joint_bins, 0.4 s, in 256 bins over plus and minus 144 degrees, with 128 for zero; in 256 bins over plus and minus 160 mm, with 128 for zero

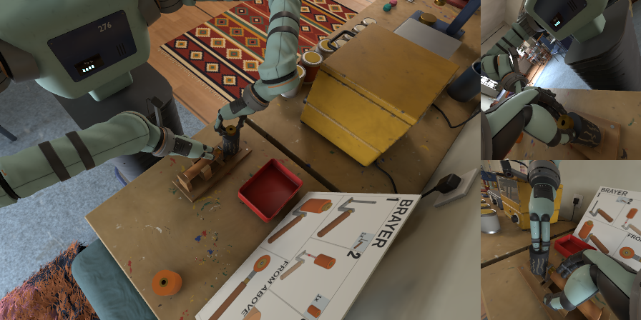R joints 95 51 -86 118 -132 47 -99, 435 41 99, -27 46 -84, 92 38 -9, 40, tips 13 13 104, 18 65 105, 4 65 105. L joints 95 63 -84 96 159 -82 -55, 458 131 120, 0 -1 -100, 50 86 -1, 24, tips 13 -21 104, 18 -58 105, 3 -58 105. Torso joints 221. Base. Camera 735 -135 644, -32 36 -88, 70 71 4

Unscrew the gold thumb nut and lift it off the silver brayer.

128 128 128 128 128 128 128 126 128 128 128 128 128 128 128 128 128 127 130 129 131 124 134 134 20 129 121 126 128 132 127 128 129 127 128 128 128 128
